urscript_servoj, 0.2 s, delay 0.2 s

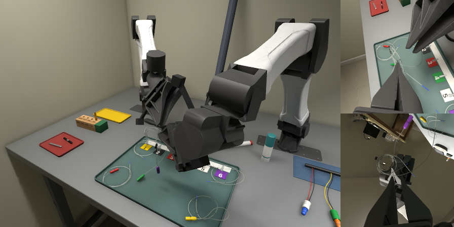R joints 44 -13 146 -33 88 -40, 378 -30 164, 70 70 -17, -62 47 -62, 13. L joints 20 30 80 55 41 86, 417 0 160, -10 -77 -63, -87 37 -32, 0. Camera 751 217 422, -77 -44 -46, -49 87 -1
servoj([0.7607, -0.2331, 2.5405, -0.5694, 1.5439, -0.6909]) # right
rq_move(211) # right
servoj([0.3533, 0.5167, 1.3916, 0.9639, 0.7100, 1.5000]) # left
rq_move(255) # left

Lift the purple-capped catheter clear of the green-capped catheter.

servoj([0.7607, -0.1943, 2.4592, -0.5018, 1.6395, -0.2745]) # right
servoj([0.3511, 0.5040, 1.3860, 0.9575, 0.7327, 1.5152]) # left
